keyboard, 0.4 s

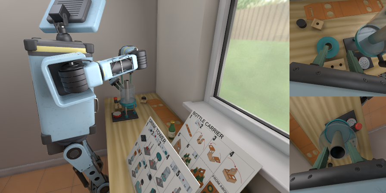R -144 346 1083, 0 100 -1, -100 0 -8, 51. L -209 456 1227, 63 77 -11, -16 -1 -99, 51. Base. Camera 641, -1 40 92, 100 1 0

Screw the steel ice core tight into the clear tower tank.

R> f1
